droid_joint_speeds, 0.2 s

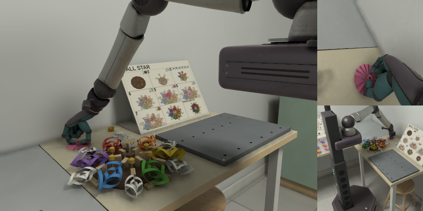R joints -21 86 -11 54 -97 -21 87, 692 243 -11, 0 0 -100, 76 65 0, 10, tips 17 29 106, 17 65 108, 6 43 74, -10 40 66, -22 39 60. Torso joints 836. Base. Camera -164 572 339, 75 -62 -24, -65 -76 -3

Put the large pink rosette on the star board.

[0.00, 0.00, 0.00, 0.00, 0.00, 0.00, 0.00, 0.93, 0.000, 0.000, 0.000, 0.006, -0.016, 0.001, 0.000, 0.000, 0.000, 0.000, 0.000, 0.000, 0.000, 0.000, 0.000, 0.000, 0.000, 0.000, 0.00]
